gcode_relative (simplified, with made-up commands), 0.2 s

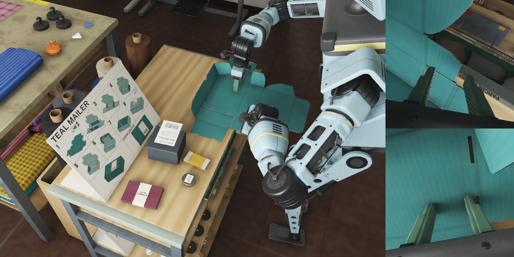R 413 -113 844, 0 0 -100, -7 -100 0, 45. L 343 143 865, 39 -41 -82, 8 91 -41, 45. Base. Camera 256 1083 1895, 20 -63 -75, -96 -29 0

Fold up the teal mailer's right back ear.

T2 G91 G1 X-1.7 Y-1.3 Z-14.5 A-0.2 B0.2 C-0.2 S44.8
